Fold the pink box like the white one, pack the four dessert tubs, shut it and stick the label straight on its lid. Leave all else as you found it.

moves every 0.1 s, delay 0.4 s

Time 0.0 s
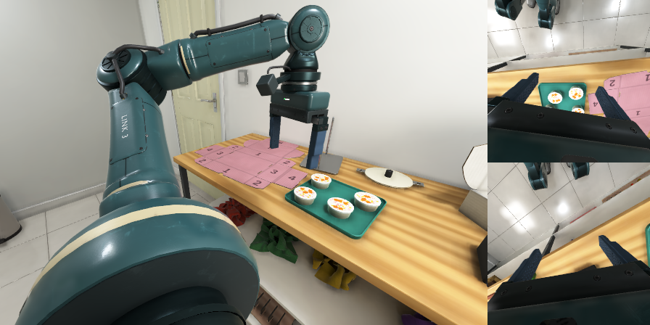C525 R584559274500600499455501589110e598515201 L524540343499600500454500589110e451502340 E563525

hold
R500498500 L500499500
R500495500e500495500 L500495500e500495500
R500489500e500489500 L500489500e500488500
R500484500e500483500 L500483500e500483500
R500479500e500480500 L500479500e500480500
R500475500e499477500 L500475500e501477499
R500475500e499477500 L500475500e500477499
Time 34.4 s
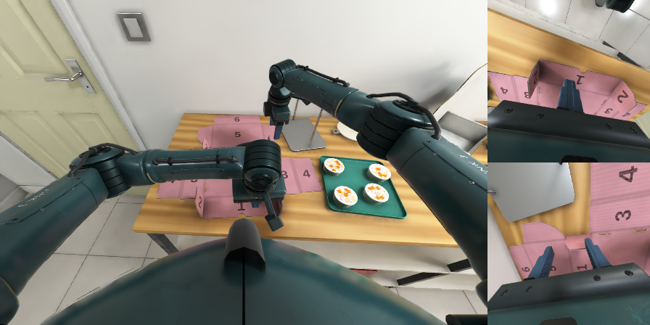C549 R525609386501599514517514402060e562550313 L509614311500598518400501494000e433570306 E500549

R500518499 L517508508
hold
hold
R499499500
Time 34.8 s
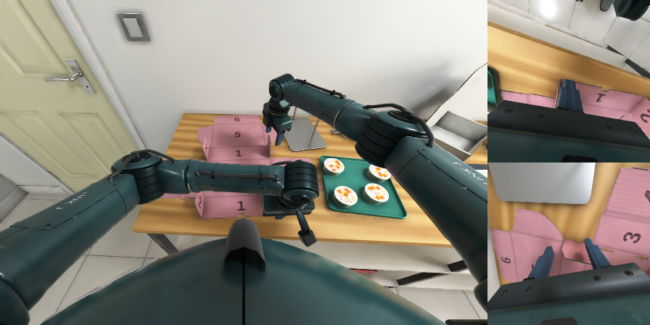C549 R525619387499599517543516411060e563555312 L525624309498599517400499494000e449573305 E500549

hold
hold
R499500494 L500500505
R499500489 L500500510
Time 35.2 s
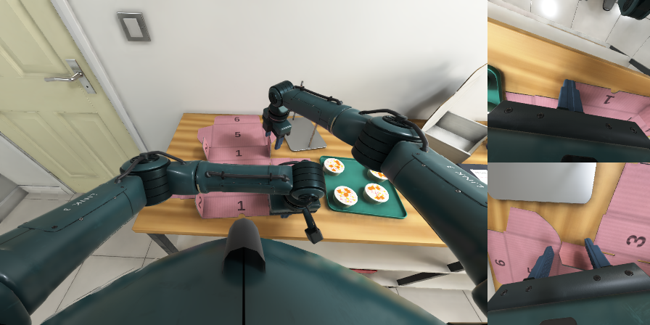C549 R525622387499599517543516411060e562557312 L528625311499599517400500494000e453573304 E500549

R501499488499501500500 L500498511502499500500
R500496491498501500500 L500496508505499500500
R500493490496500500500 L499492508508500500500
R500491488494500500500 L499490511510500501500
R501490486493500500500 L498490515511500501500
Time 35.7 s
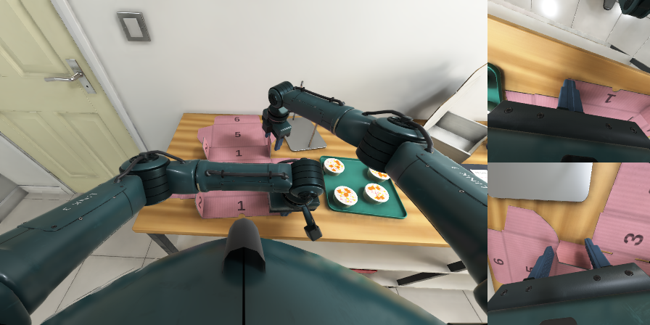C549 R525622385499598517543516411060e565557312 L528625313499599517400500494000e453573305 E500549

R500490484492500499500 L498490517512500501500
R500491481491500499500 L497491520513499501500
R499492480491502500500 L498493522513499501500
R499495479492508500500e509496499 L498496524514499501500e501490504
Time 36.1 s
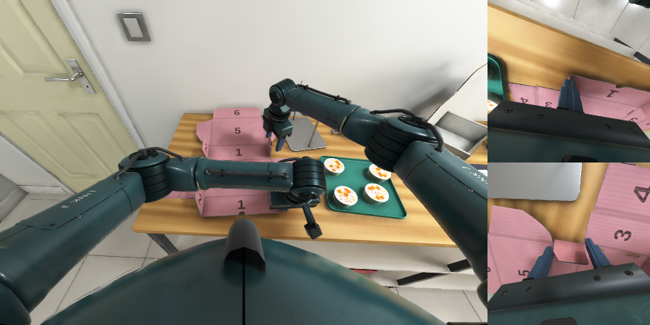C549 R525618381499599514542513410062e568556312 L528623316499597526400500494000e454571306 E500549

R498497478494512500500 L497499524514499501500
R498500478495514499500 L497500523513500501500
R498502479496515499500 L497500522512500501500
R497504480496514499500 L497501520511500501500
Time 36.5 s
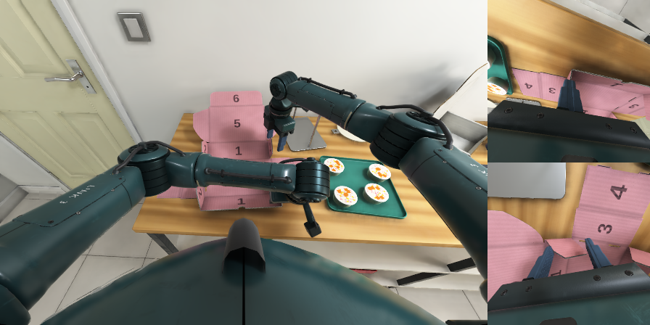C549 R525613375500600504541504409062e570555312 L528618322498591541400501494000e454568307 E500549

R498506481496513499500 L497502520510499501500
R498507483496511500500 L497505519508499501500
R499508485497508500500 L497507517
R500509486 L497509514501500501500
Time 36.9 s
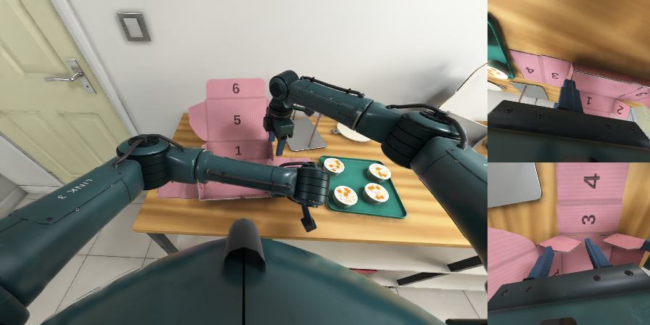C549 R524611367500600499523499403061e575554311 L527615330498582558400501495000e455565309 E500549

R501510488 L497510512500500501500
R501510491501500500500 L498510508
R501511494503500500500
R501511496502500500500
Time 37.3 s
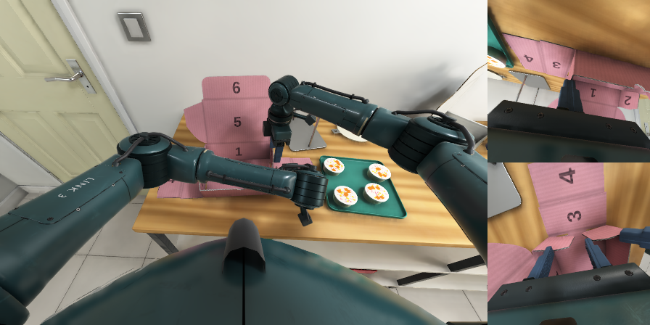C549 R523612360500600497507497400061e578556310 L527614336497574567400501494000e455564309 E500549

R501512498
R501513500
R501515500
hold
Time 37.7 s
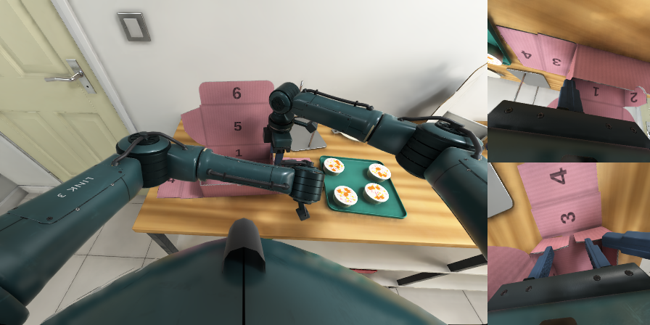C548 R524614356500600500506500400060e582557308 L527615340497573568400501494000e455564309 E500549

hold
R505515501498500499497 L491498490e493497502
R507515502 L481489481497500501500e483493505
R508515502 L467484482496500500500e469492506
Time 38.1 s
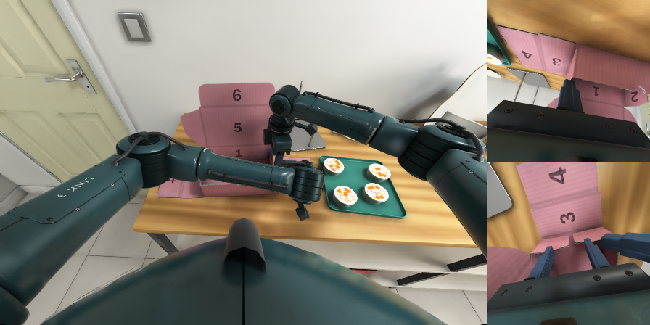C548 R524615356499600501506501400059e582558308 L527615340497573568400501494000e455564309 E500549

L455487488494499500500e457494504
L448492494493499500500e447494501
L446495497493499500500e444494497
L445497500492500500500e442491493
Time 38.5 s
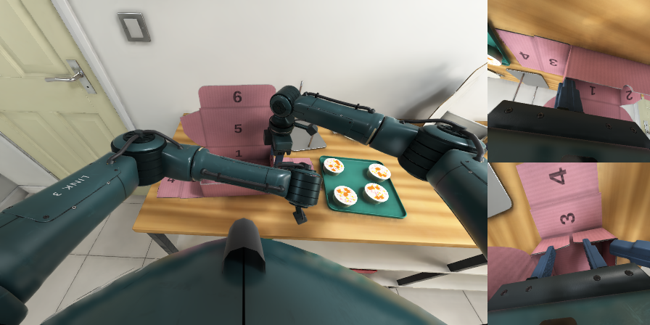C548 R524615356499600501507501400053e583558308 L523613336496574567400500494000e451563310 E500549

L445499503490500500500e441489488
L446501508488501500500e442488483
L448502512486503500500e446487479
L449503515485503501500e450487477
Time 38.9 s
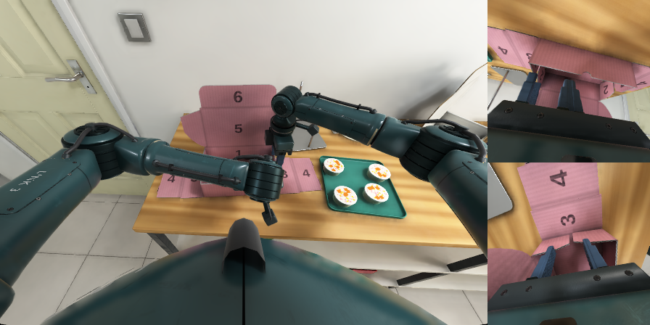C548 R525615356499600501507501400054e583558308 L503608331497579561400500494000e431560311 E500549

L449503517485503501500e457487476
L449503517484503500500e465487477
L450503517484504500500
L450503517484504500500
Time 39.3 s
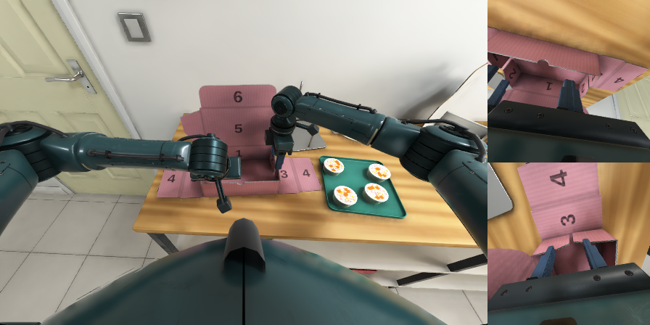C548 R525615356499600501507501400053e583558308 L480608333498588547400500496000e406555304 E500549

L449504517484504501500
L450507516485503501500
L451512514487503500500
L457525509490503500500
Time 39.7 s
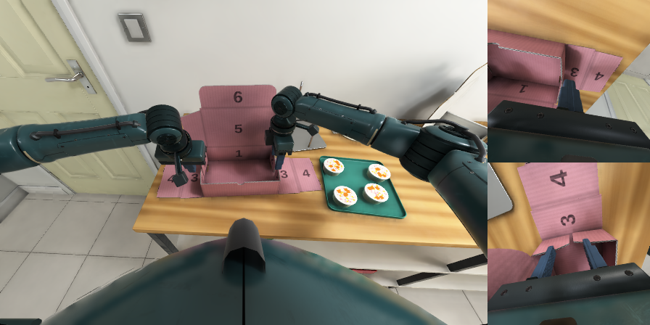C548 R525616356499600501507501400053e583558308 L458609340500597526400500501000e391550294 E500549

L465537506
L473546503498501501500e498511495
L480546501499500501500
L490538501
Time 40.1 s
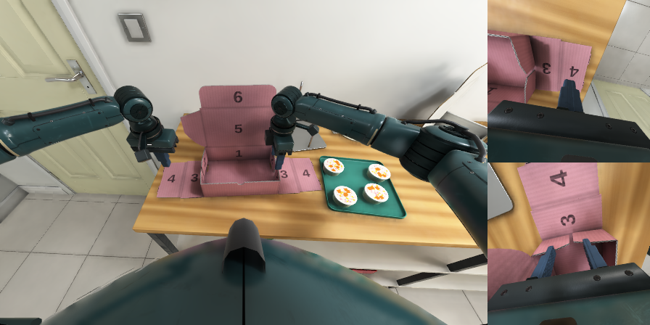C548 R525616356499600501507501400053e583558308 L437611345501600505400500506000e385549289 E500549

L497528501
L500515502
L500506502
hold
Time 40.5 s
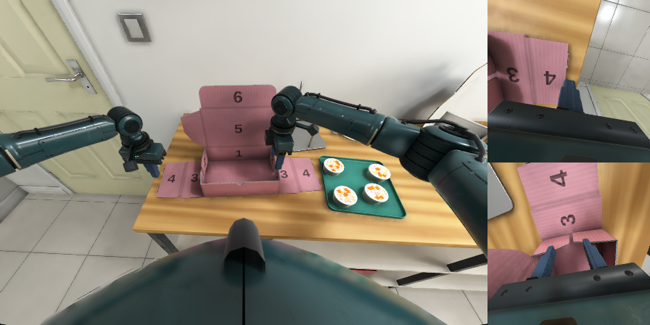C548 R525616356500600501507501400053e583558308 L425628346500600500400500507000e385553287 E500549

hold
L503502504
L506500506500501500500
L508500507
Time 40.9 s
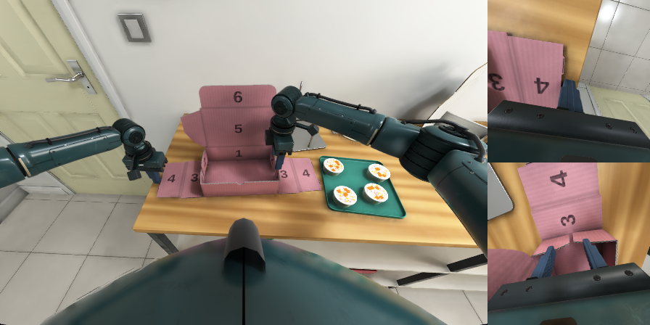C548 R525616356499600501507501400054e583558308 L423635346500600500400500507000e385556287 E500549

R503513501 L506500504
L506496503
L506491503
L507486503501500496500
L510482502501500492500
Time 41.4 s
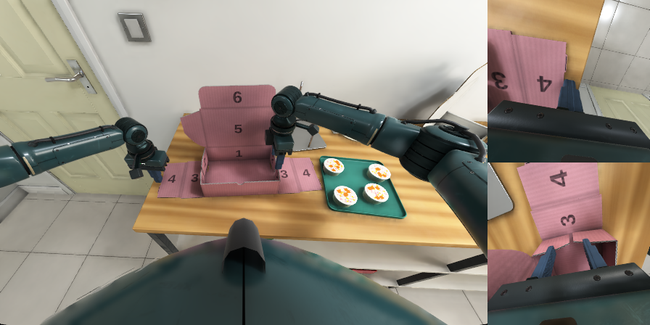C548 R525615356500600501507501400053e583558308 L425635347500600500400500508000e387556288 E500549

L514479501500498488500
L520477502500495484500
L526480502500494482500
L530485502499494482500
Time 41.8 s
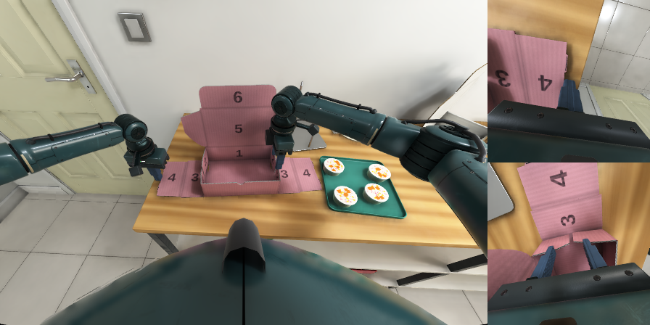C548 R525615356500600501506501400053e583558308 L425631348501600500400500507000e386555287 E500549

L530495502499495482500
L528505502499496482500
L518515502499497485500e501511497
L510522501500499488500e502512498
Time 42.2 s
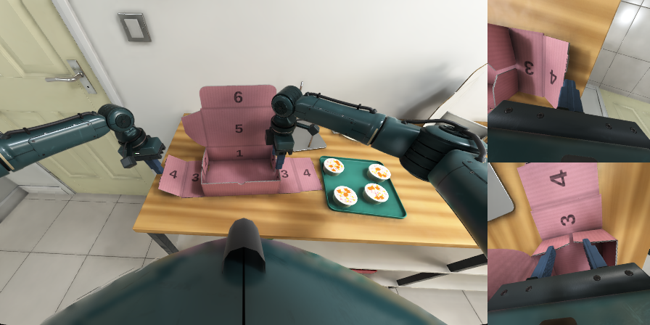C548 R525616357500600501506501400053e583558308 L431622348519598502402519501000e383554284 E500549

L506527501500500493500e504512500
L504523501
L505507501503498500500
L505490501507496501500
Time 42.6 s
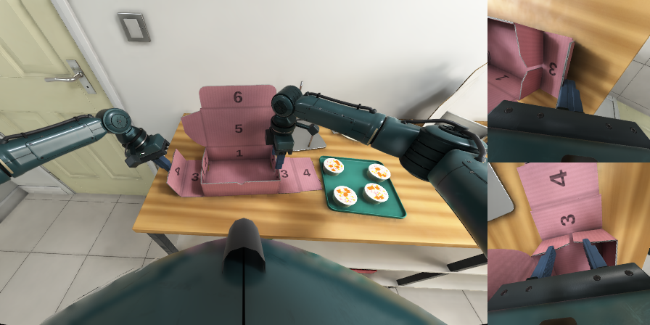C548 R525615356500600501506501400053e583558308 L440623348542591503409542495000e382557283 E500549

L506480501509495501500
L508477502510495501510
L512476502510495500500
L515477503510495500522
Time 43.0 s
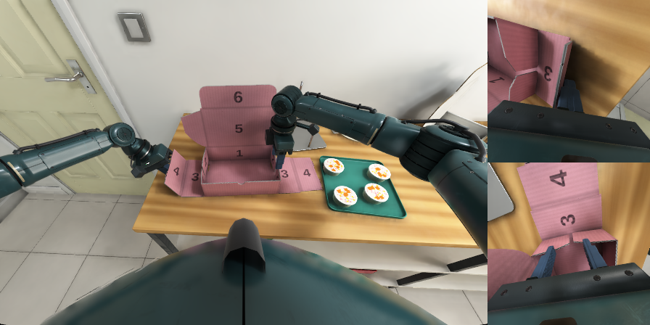C548 R525615356500600501506501400053e583558308 L442630348547588505412547495000e383561282 E500549

L519480503510494500500
L522483503510494501516
L524488507510495502500
L525494512510495504515
